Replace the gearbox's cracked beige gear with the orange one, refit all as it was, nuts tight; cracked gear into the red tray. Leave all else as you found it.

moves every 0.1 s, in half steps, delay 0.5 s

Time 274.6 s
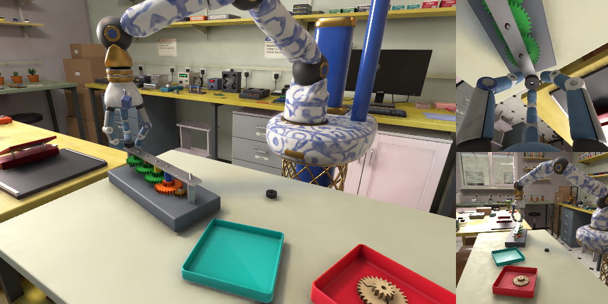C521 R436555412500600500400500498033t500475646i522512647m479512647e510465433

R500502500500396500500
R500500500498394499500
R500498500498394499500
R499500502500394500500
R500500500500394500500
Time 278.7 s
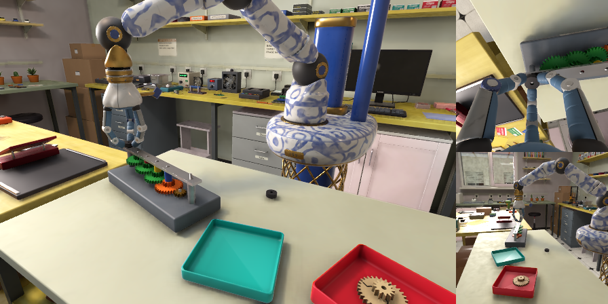C521 R436555412500600500502500400021t500481646i517509647m485509646e505464443

R500500500500612500500
R500500500500612500500
R501500498502610501500e512510470
R501500498502610501500i487495494m512491493
R501500498502612501500
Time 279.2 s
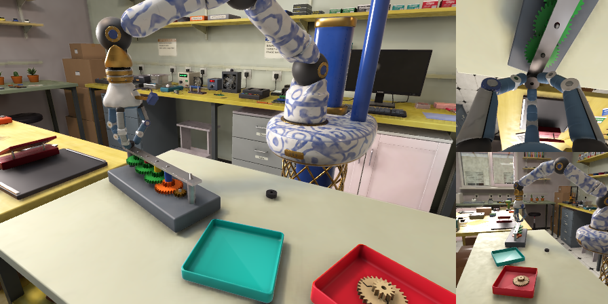C521 R436555412500600500415500447021t500481646i517509646m485509646e508465437

R500500500500612500500i486497494m510489494
R501500498500612500500
R501500498502612501500i485499494m508486494
R500500500502612501500
R500500500502612501500i485500494m506483493
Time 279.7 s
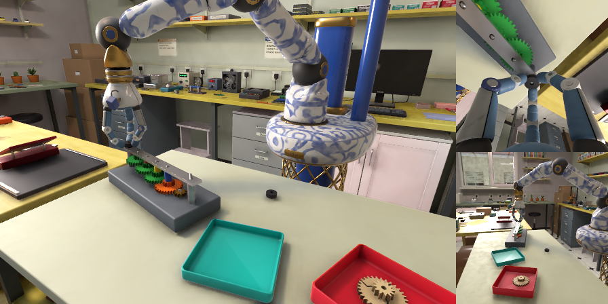C521 R436555412500600500412500547021t500482646i517508646m486511646e511467430

R498500499502604501500i484501494m505481493
R501500498500566500500i486503495
R503498499500524500500
hold
Ri484506495
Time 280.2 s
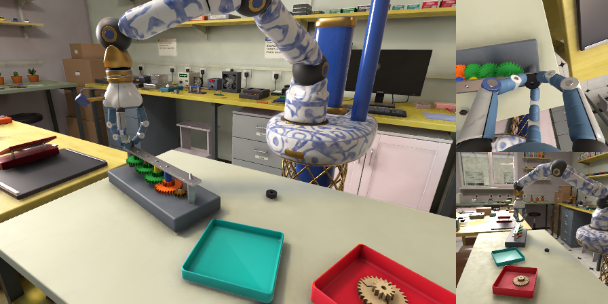C521 R437555412500600500496500600021t500482646i518507646m488514646e513470425

Rt500506498i490501497m507490495
Rt500502499i496501499m502495499
Rt500499500i500501500m499500500
Rt500499500i501502500m498500500
R500498500t500498500i501502500m497500500
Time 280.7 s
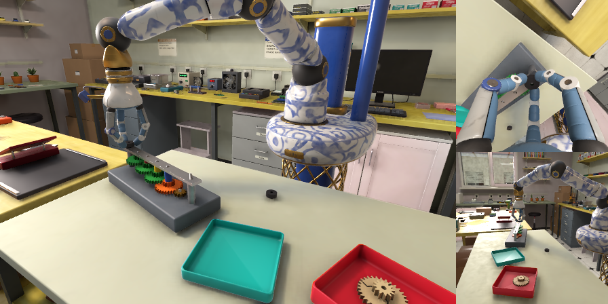C521 R436555412500600500544500590020t500482646i518503646m488514646e514472423

Rt500498500i501503500m497500500
Rt500494500i504505500m493502500
Ri505507500m493501500
Rt500495500i503507500m494500500
Rm496498500
R500496500i499503500
R500482500
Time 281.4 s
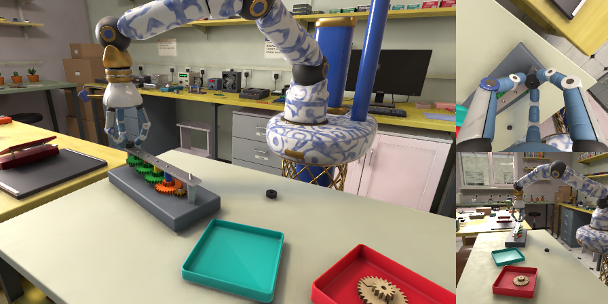C521 R436555412500600500544500590026t500479646i521505646m485515646e514472423

R503468499500498500500
R511458498500488500500
R523458494500472500500
R543470489500450500500
R559486486500432500500e548456500
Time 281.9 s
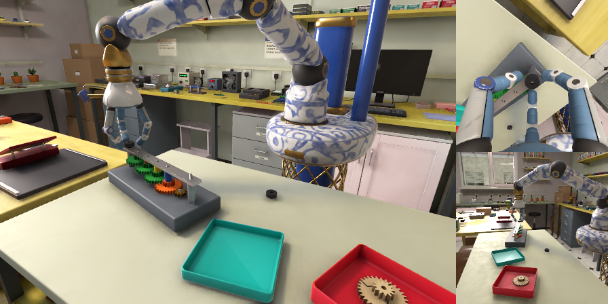C521 R436554412500600500544500590037t500473646i524513646m477514646e514472423

R567494481501424498500e549458501
R569498483501422498500e547458509
R567498484499422497500e543458514
R569498483499420497500
R568498480500420500500
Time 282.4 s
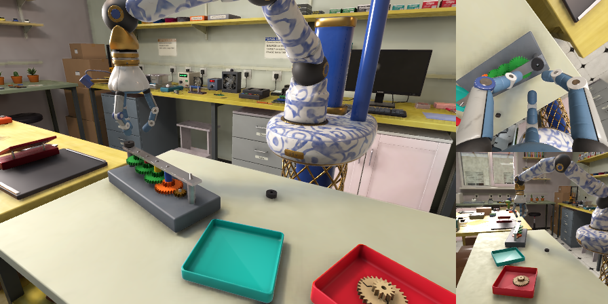C521 R443545410500600500517500598037t500473646i524513646m477514646e519464424

R567500481500422500500
R569500483499422497500
R569498483499422497500
R567498481501422498500
R569498483501422498500
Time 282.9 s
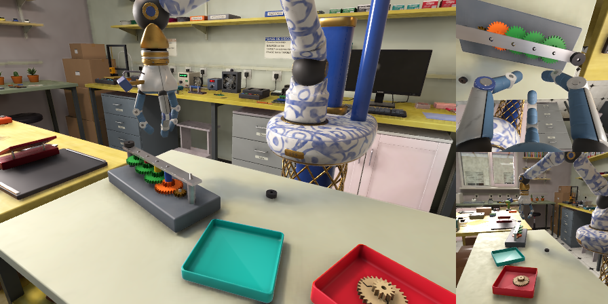C521 R462545405500600500446500584037t500473646i524513646m477514646e532452427

R569500483501422498500
R566500483499422497500
R567500481499422497500
R567500481499422497500
R567500484500422500500
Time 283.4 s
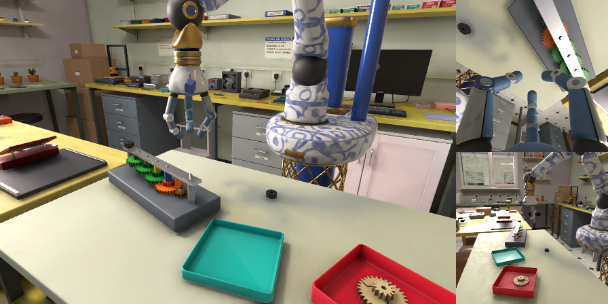C521 R480545400500600500403500526037t500473646i524513646m477514646e542444434

R567502484500422500500
R567506481499422497500
R565512480499422497500
R563522484501422498500
R559530486501422498500
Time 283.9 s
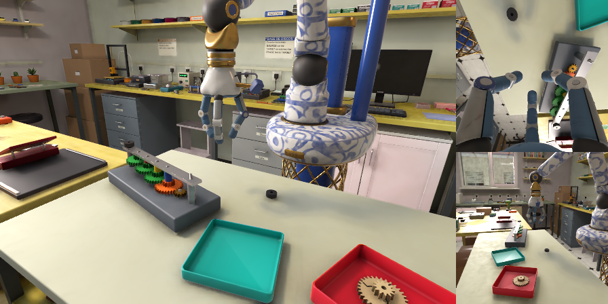C521 R499545395500600500411500454037t500473646i524513646m477514646e548438440

R552540486499422497500
R544548488498422499500
R534558491498422499500
R525562495498422499500
R516564498498426499500
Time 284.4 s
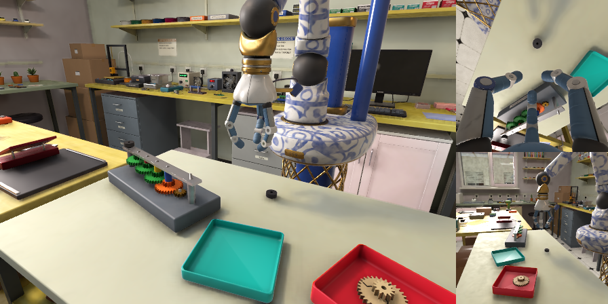C521 R517549391500600501466500406037t500473646i524513646m477514646e552436443

R510560499500432500500
R504544501500456500500
R500524500
R499508502500498500500
hold
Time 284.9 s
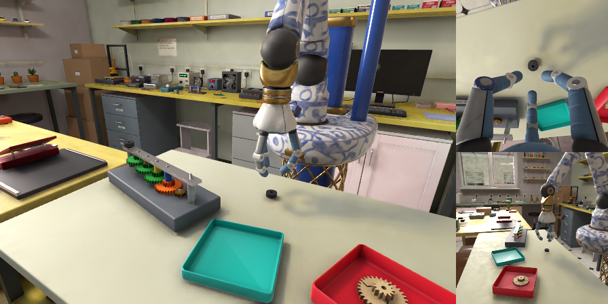C521 R526564388500600500538500407037t500473646i523513646m477514646e549439437

hold
hold
hold
hold
R502510501498500499500
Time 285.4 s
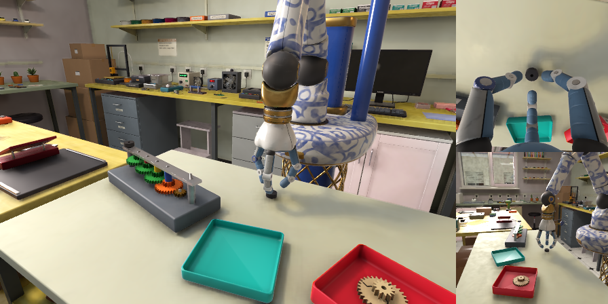C521 R527572388500600500561500421037t500473646i523513646m477514646e545444432

R501522503
R501526503
R500524500
R500516500
R500504500
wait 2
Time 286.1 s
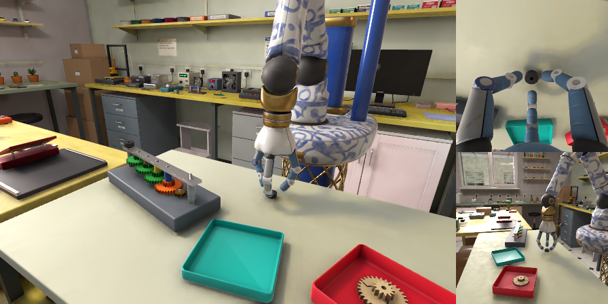C521 R527575388500600500561499421037t500473646i523513646m477514646e544445431

Rt500501500i499499500m502499500
Rt500504500i497498500m504497500
hold
Rt500504500i497499500m504497500
Rt500504500i497499500m504498500
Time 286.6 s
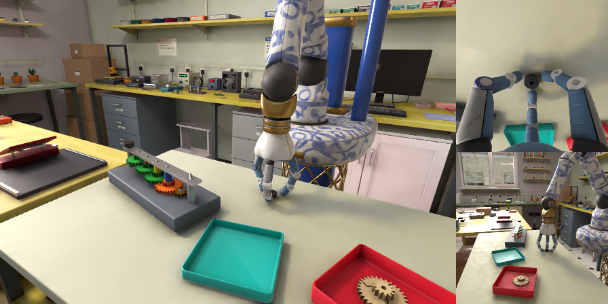C521 R527578388500600500561499420037t500473646i523513646m477514646e543446429

Ri497498500m504498500
Rt500504500i497498500m504498500
Ri497498500m504498500
Rt500501500i499500500m502499499
Rt500504498i493497497m507496496
Rt500508496i488494494m512493493
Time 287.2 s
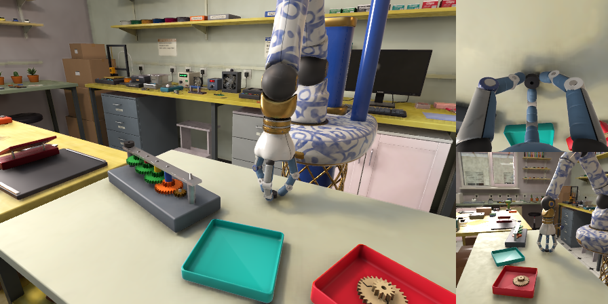C521 R527578388500600500561499420026t500479646i520511646m483510646e543446429

Rt500510495i487493493m513492492
Rt500509496m512492493
hold
R500498500
R500484500500498500500
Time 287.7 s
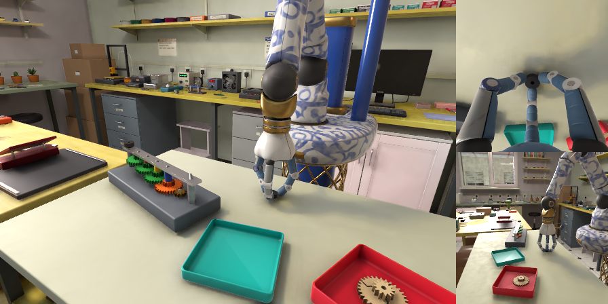C521 R527578388500600500561499420022t500481646i518510646m485509646e543446429

R498464499500494500500
R497440498500482500500e518472538
R491422496500470500500e519468548
R482414491500464500500
R473418487500464500500
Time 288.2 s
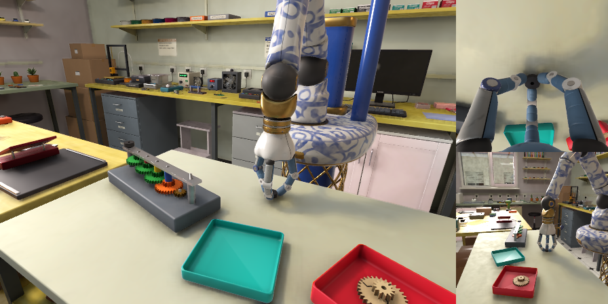C521 R527577388500600500561500421021t500482646i517509645m485509646e543446429

R456430479500462500500
R444442473500462500500
R431460467501464498500
R423476464500464500500
R420490462500464500500
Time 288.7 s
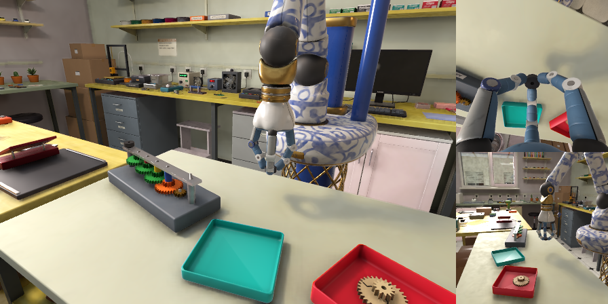C521 R524559387500600499577499437021t500482646i517509645m485509646e547439439

R420498462500462500500
R420504462499462502500
R420504462497464501500
R426506464497466501500
R436510470499472502500
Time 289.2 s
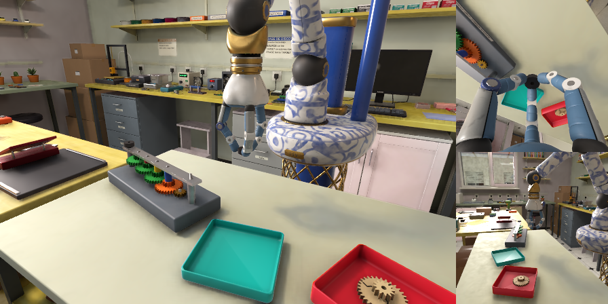C521 R507547379501600500594499467021t500482646i517509645m485509646e541440441

R463514483499484502500
R488514492499494502500
hold
hold
hold
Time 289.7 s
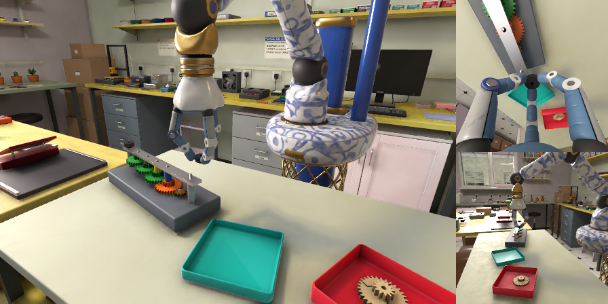C521 R486548369501600500600499500021t500482646i517509645m485509646e526452433

hold
hold
hold
R499506502
R498512503
R499512502
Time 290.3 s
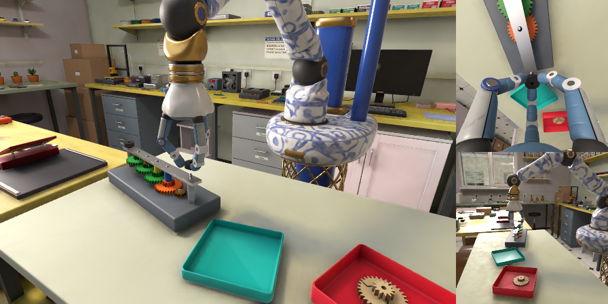C521 R483550367500600500600500505021t500482646i517509645m485509646e523455431

R500510500
R500510500
R499508502
R499506502
Rt500509496i489495495m513493494
R502500501
hold
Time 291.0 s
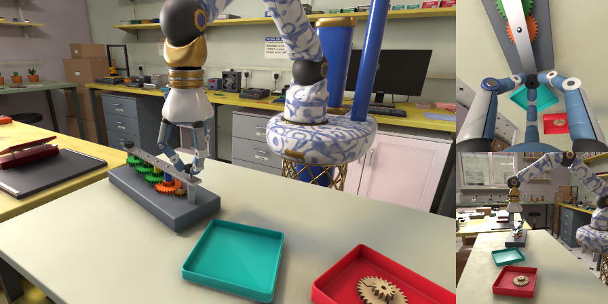C521 R483552368500600500600500505021t500482646i517509645m485509646e522456430

hold
R500504500
R500508500
hold
hold
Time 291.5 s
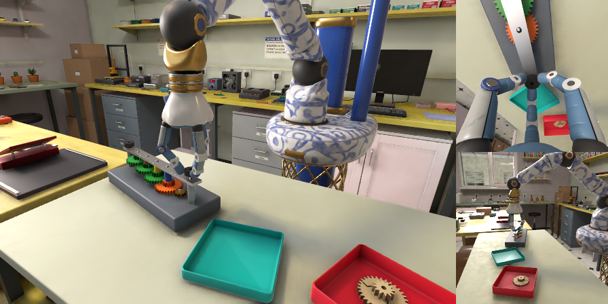C521 R483554368500600500600500505021t500482646i517510645m485509646e522457430

R502504501500546500500
R502504501500592500500
R502504501503608499500t500508496i490496496m512493493
R502504501503610499500
R502504501500612500500
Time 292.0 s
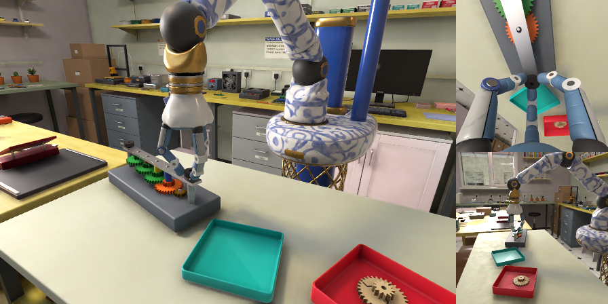C521 R483554367500600500600500505021t500482646i517509645m484509646e522457430

R502502501500612500500e529500478
R502502501501612498500
R503504499503612499500
R503504499502612501500
R503502499502612501500
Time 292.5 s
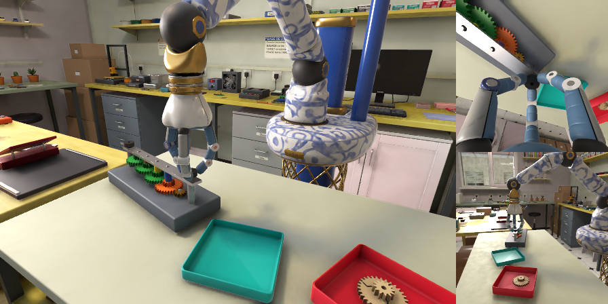C521 R483554367500600500578500437021t500482645i517509645m485509646e526457427

R502502501500612500500
R502504501500610500500
R502504501500612500500
R501502498502612501500
R500502500502612501500
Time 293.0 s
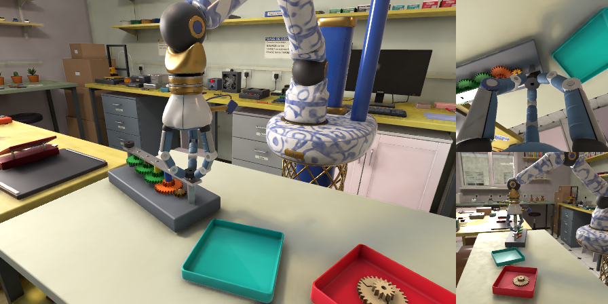C521 R483555367500600500486500401021t500482645i517509645m485509646e532457421

R500504500500612500500
R500504500500612500500
R500502500500610500500
R500502500502612501500
R500502500502612501500e525518476
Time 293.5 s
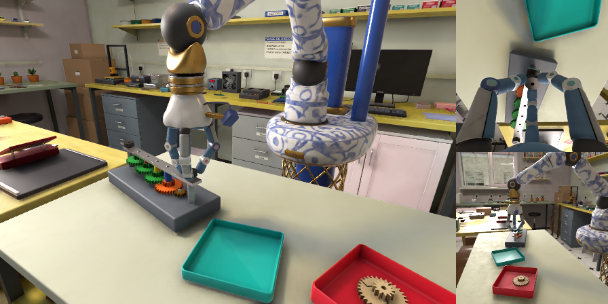C521 R483555367500600500408500461021t500482645i517509645m485509646e538458417

R500502500500610500500
R502502501500612500500
R499502502500612500500t500507497i489497496m511493495
R499502502502612501500
R501502503502612501500
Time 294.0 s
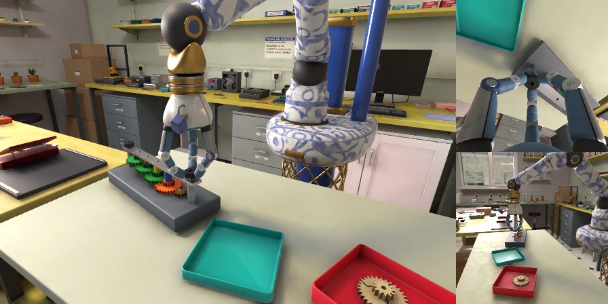C521 R483555367500600500419500559021t500482645i517509645m485509646e543461412

R500502500500612500500
R502502501500612500500e520526477
R500502500502604501500
R500502500502566501500
hold
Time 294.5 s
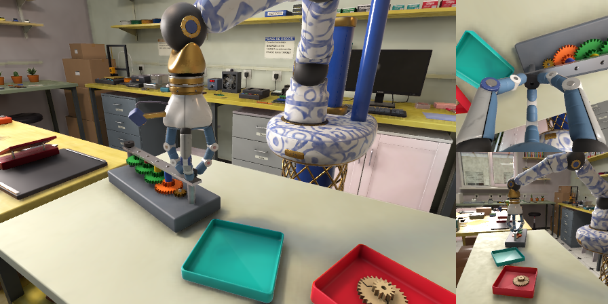C521 R483555367500600500509500600021t500481645i517509645m485508646e548465407

hold
hold
Rt500504498i495499498m506497497
R502502501500494500500t500501500i499500500m501500500
R502500501500480500500t500499500i501500500m499500500
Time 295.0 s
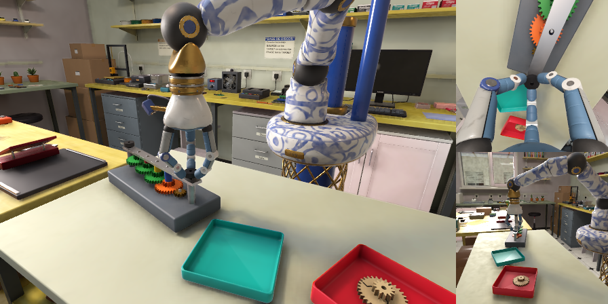C521 R483555367500600500583500556021t500481645i516509645m484508646e553470403

R502500501500462500500t500498500i502501500m499501500
R500500500498430499500t500498500i502501500m499502500
R500498500499404497500
R500496500500392500500m499501500
R500498500500390500500m498501500
R500498500500390500500t500499500i501501500m497502500
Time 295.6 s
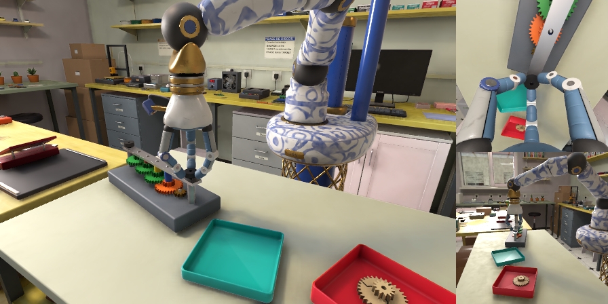C521 R483555367500600500580500560023t500480646i517510646m483508646e553470403

R500500500498390499500e485486516
R500500500498390499500t500499501i502501501
R500500500500390500500t500499501
R500498500500390500500
R500500500501392498500t500499500
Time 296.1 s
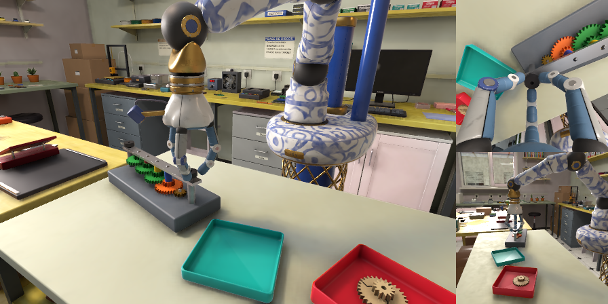C521 R483554367500600500508500600027t500478646i519511646m481510646e549465407

R500500500498390499500
R500500500498390499500
R500498500498390499500
R500500500500390500500
R499500502500390500500
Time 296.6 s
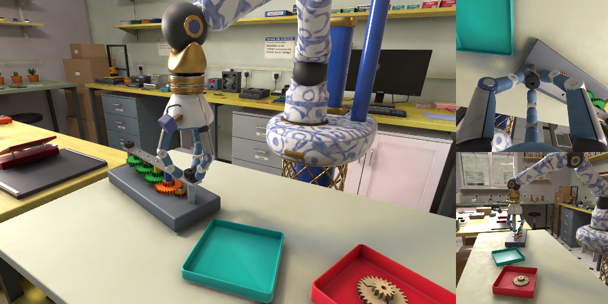C521 R483554367500600500419500558032t500476647i521512646m479512646e544461412

R499498502501392498500e482496512
R500500500501392498500
R501502498498390499500
R500500500498390499500
R499498502500390500500
